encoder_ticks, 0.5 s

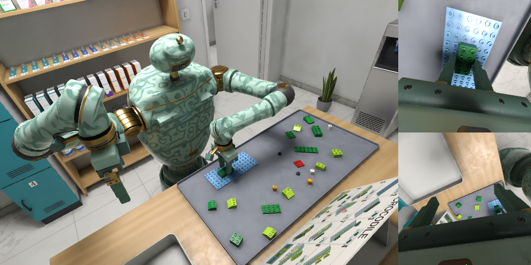R joints 159 60 -109 95 -130 159 -105, 440 -365 1152, -1 -1 -100, -96 29 0, 110. L joints 104 16 -95 119 -125 104 -23, 379 12 843, 0 0 -100, -100 8 0, 35. Torso joints 201. Base. Camera 855 -390 1542, -66 42 -62, 61 78 -13
3858,2726,811,3124,570,3857,850,110,3236,2226,970,3407,623,3228,1783,35,201,0,0,2048

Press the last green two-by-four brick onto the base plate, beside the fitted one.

3858,2726,811,3125,570,3857,851,110,3278,2349,991,3451,663,3249,1755,35,201,0,0,2048
